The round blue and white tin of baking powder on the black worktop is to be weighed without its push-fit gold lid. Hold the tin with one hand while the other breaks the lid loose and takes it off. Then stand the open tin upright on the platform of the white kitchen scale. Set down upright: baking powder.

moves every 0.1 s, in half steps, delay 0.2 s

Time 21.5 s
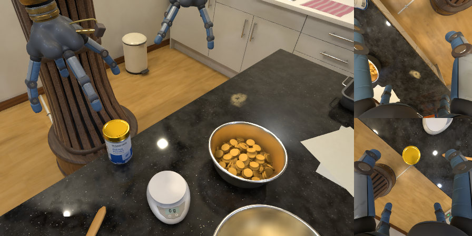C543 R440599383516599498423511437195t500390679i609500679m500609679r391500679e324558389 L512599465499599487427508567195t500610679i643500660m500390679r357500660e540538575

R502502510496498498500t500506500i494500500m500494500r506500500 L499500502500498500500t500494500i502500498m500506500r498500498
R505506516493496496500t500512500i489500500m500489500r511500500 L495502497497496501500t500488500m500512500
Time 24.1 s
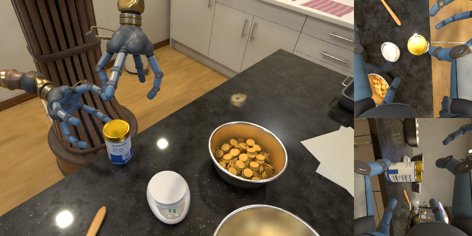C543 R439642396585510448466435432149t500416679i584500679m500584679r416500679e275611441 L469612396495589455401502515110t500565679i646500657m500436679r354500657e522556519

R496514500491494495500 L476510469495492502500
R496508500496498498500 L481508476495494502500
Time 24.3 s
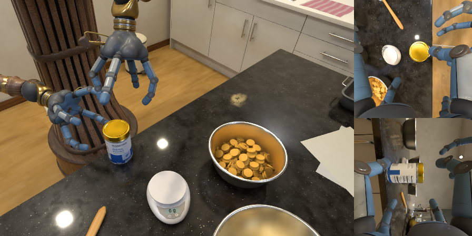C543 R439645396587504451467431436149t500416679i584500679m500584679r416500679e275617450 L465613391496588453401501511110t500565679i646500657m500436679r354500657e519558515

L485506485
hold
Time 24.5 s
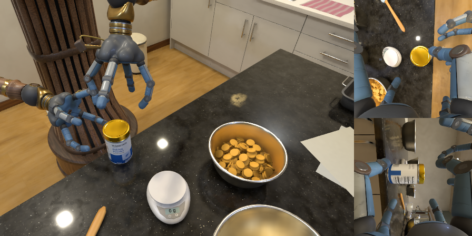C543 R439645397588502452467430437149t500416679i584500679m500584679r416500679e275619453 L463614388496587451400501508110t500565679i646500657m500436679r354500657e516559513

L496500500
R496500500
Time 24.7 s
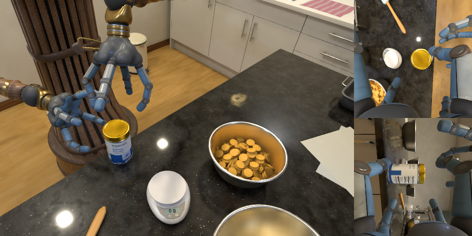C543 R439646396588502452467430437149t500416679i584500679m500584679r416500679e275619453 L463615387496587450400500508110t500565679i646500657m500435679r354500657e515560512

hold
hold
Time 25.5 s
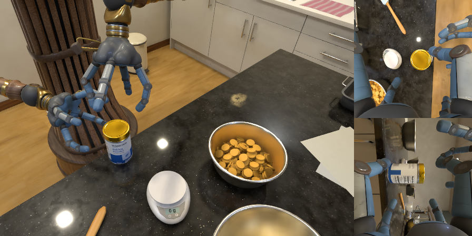C543 R439645396588502452467429437149t500416679i584500679m500584679r416500679e275619453 L462615386496587450400500508110t500565679i646500657m500435679r354500657e515560511

hold
R502504496 L497506501
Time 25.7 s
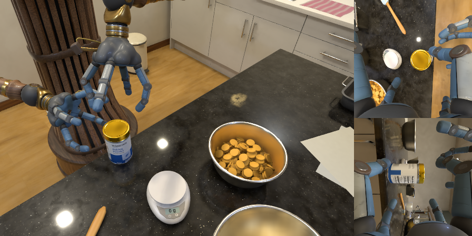C543 R439645396588502452467429437149t500416679i584500679m500584679r416500679e275619453 L462615386496587450400500508110t500565679i646500657m500435679r354500657e515560511

R510504490 L496514498
R524506481 L496528495
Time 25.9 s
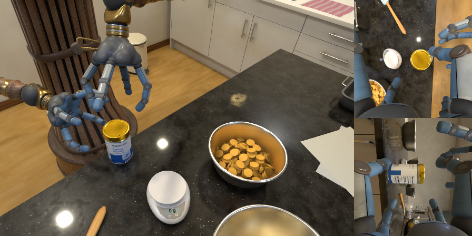C543 R439645396588502452467429437149t500416679i584500679m500584679r416500679e275619453 L462615386496587450400500508110t500565679i646500657m500435679r354500657e515560511

R536508471 L493538492
R544508469 L494546490
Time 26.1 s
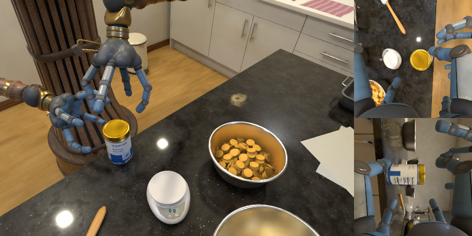C543 R440645396588502452467429437149t500416679i584500679m500584679r416500679e277620452 L462616386496587450400500508110t500565679i646500657m500435679r354500657e515560511

R545510467 L494548490e488538501
R541508470 L492544494
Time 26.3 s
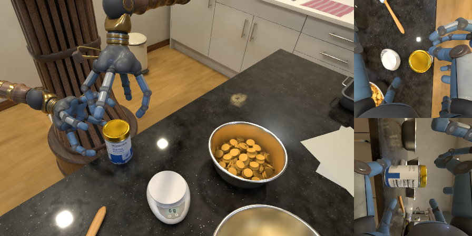C543 R446646391588502452467429437149t500416679i584500679m500584679r416500679e281622450 L462621385496587450400500508110t500565679i646500657m500435679r354500657e514562511

R537508477 L493540496500498500500
R530506482 L496534498
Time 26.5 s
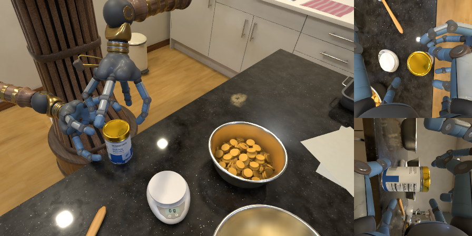C543 R451647388588502452467429437149t500416679i584500679m500584679r416500679e286624448 L461626384496587450400500508110t500565679i646500657m500435679r354500657e513565510

R524506485t500505500i498500500m500498500r502500500e547508471 L497528501
R517506489t500506500i496500500m500496500r504500500e541504474 L499526502
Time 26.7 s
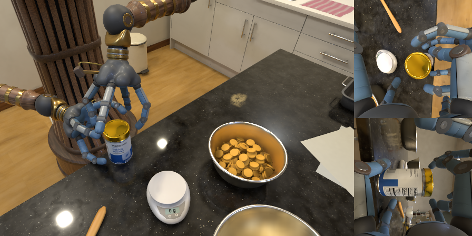C543 R455648385588502452467429437149t500416679i584500679m500584679r416500679e291626447 L461630383496587450400500507110t500565679i646500657m500435679r354500657e512568510

R511506492t500515500i482500500m500482500r518500500 L498524499t500498500m500502500
Rt500501500i497500500m500497500r503500500 L496518498t500496499i499500501m500505499r501500501
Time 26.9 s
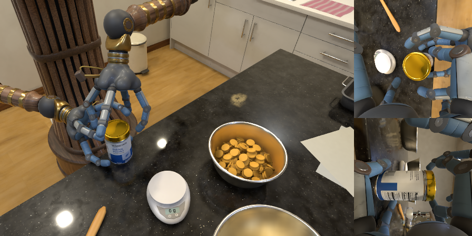C543 R458648384588502452467430437146t500418679i584500679m500584679r416500679e294626445 L461633384496587450400500507110t500565679i646500657m500435679r354500657e511570510

R496502498t500510499i481500499m500481499r519500499 L496512500t500483496i495500504m500523495r505500504
Rt500494500i506500500m500506500r494500500 Lt500498500i500500501m500502500r500500501
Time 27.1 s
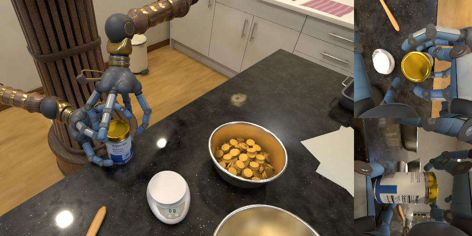C543 R460648383588502452467430437129t500426679i575500679m500575679r425500679e296627444 L461636383496587450400500507108t500564679i646500657m500436679r354500657e511571510

Lt500503501i501500499r499500499
Ri510500500m500511500 Lt500507502
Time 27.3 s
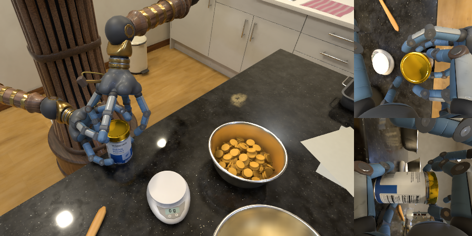C543 R460648383588502452467430437122t500428678i571500679m500570679r431500679e296627444 L461637383496587450400500507088t500556677i644500659m500448676r356500659e510571510

Rt500497500i505500500m500505500 L496502503t500503501
Ri501500500
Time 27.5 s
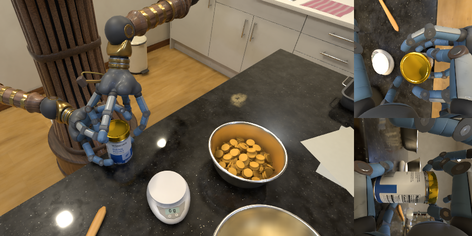C543 R459648383588502452467430437136t500422679i577500679m500577679r423500679e296626444 L461637383496587450400500507099t500560679i645500658m500442678r355500658e511572510

R496502500
R494502499
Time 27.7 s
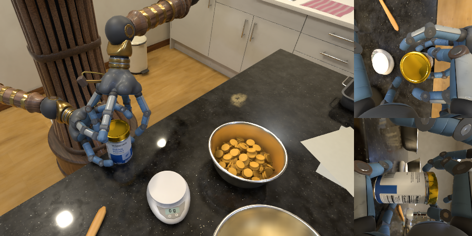C543 R460648383588502452467429437140t500421679i580500679m500580679r421500679e296627444 L461637383496587450400500507103t500562679i646500658m500440678r354500658e511572511

R491504500 L496500500
R491504500
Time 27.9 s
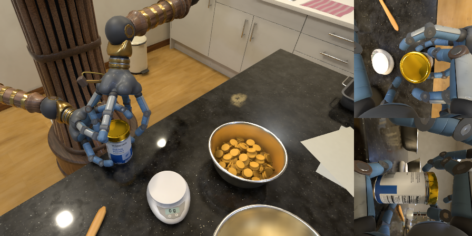C543 R460648383588502452467429437140t500420679i580500679m500580679r421500679e296627444 L461637383496587450400500507103t500562679i646500658m500440678r354500658e511572511

hold
hold
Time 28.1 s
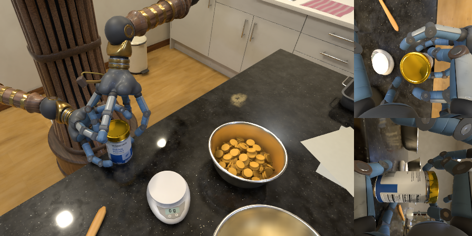C543 R459649383588502452467429437140t500420679i580500679m500580679r421500679e296627444 L461637383496587450400500507103t500562679i646500658m500440678r354500658e510572510

Lt500497499m500502500
Lt500495499i499500501m500505500r501500501
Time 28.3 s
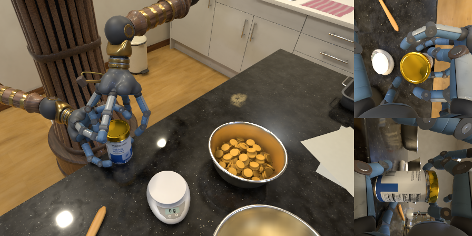C543 R459649383588502452467429437140t500420679i580500679m500580679r421500679e296627445 L461637383496587450400500507103t500562679i646500658m500440678r354500658e511572510

R499502502 Lt500485497i495500505m500520496r505500505
Lt500496500i501500500m500503500r499500500
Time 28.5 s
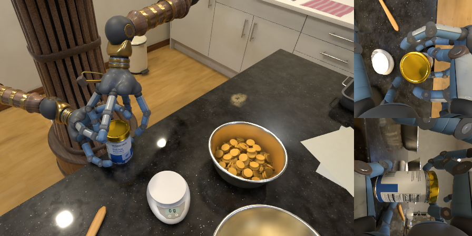C543 R459649383588502452467429437140t500420679i580500679m500580679r421500679e296627445 L461637383496587450400500507102t500561679i646500658m500440678r354500658e510572511

Lt500494499i499500501m500508498r501500500
R496500500 Lt500502501i502500498m500493502r498500498
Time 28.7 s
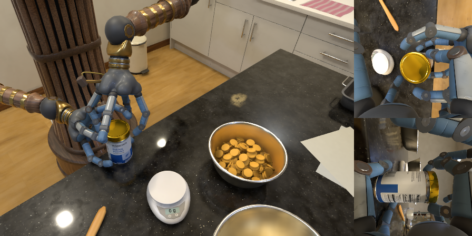C543 R459649383588502452467430437140t500420679i580500679m500580679r421500679e296627445 L461637383496587450400500507083t500553678i644500660m500451677r356500660e510572510

R497500501 Lt500502501m500502502
Lt500502501
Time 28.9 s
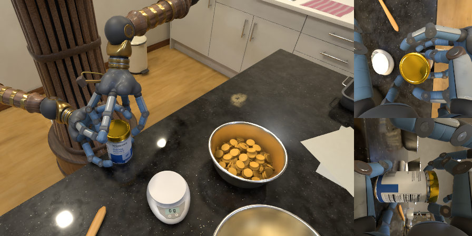C543 R459649383588502452467430437140t500420679i580500679m500580679r421500679e296627445 L461637383496587450400500507083t500553678i644500660m500450677r357500661e510572510

Lm500504500
R498502499 Lm500506500
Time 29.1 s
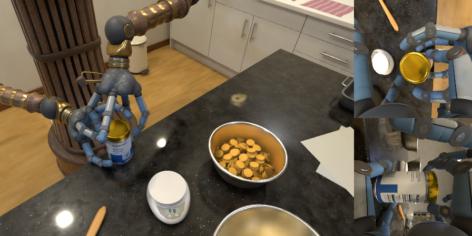C543 R459648383588502452467430437140t500420679i580500679m500580679r421500679e296627444 L461637383496587450400500507088t500555679i643500660m500448678r358500661e511572510

Lm500506500
Lm500505500
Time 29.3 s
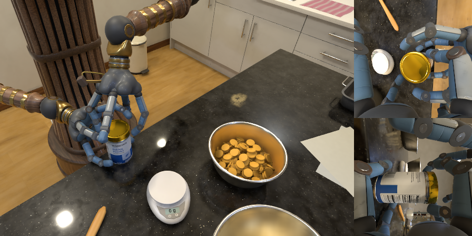C543 R459648383588502452467430437140t500420679i580500679m500580679r421500679e296627444 L461637383496587450400500507085t500556679i643500660m500451679r357500660e511572511

Lm500506500
Lt500493498i502500498m500509497r498500498
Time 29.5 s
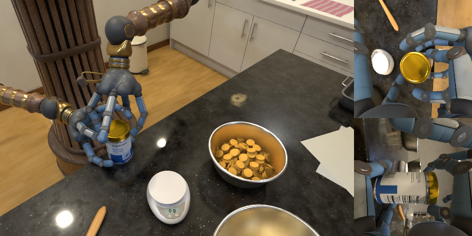C543 R460648383588502452467430437140t500420679i580500679m500580679r421500679e296627444 L461637383496587450400500507082t500556679i643500660m500455679r357500660e511572510

Lt500480494i499500501m500525489r501500501
Lt500469489i495500504m500539480r504500504
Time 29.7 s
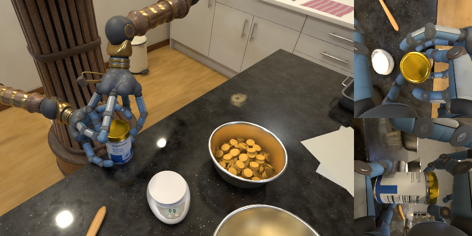C543 R460648383588502452467429437140t500420679i580500679m500580679r421500679e296627444 L461637383496587450400500507081t500556679i643500660m500456680r357500660e511572510

Lt500467487i492500506m500541477r507500506
L496496500i491500506m500542477r508500506
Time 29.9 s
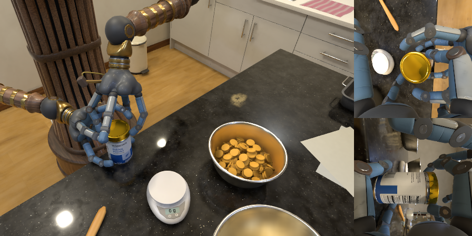C543 R460648383588502452467429437140t500420679i580500679m500580679r421500679e296627444 L461637383496587450400500507079t500555679i642500661m500457679r358500661e511572510

Rt500503500i497500500m500497500r503500500 L496490500t500468488i492500506r508500506
Rt500511500i485500500m500485500r515500500 L497486501i492500505r507500505
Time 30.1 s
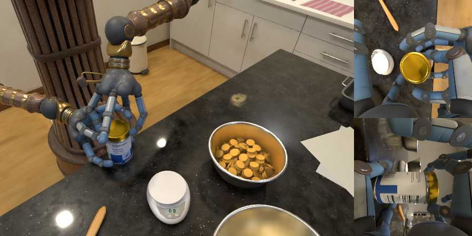C543 R460648383588502452467430437140t500420679i580500679m500580679r421500679e296627444 L461637383496587450400500507077t500554678i638500664m500457679r361500664e511572510

Rt500505500i496500500m500496500r505500500 L496486503i492500505m501542477r506500504
Rt500503500i495500500m500495500r505500500 L497488501
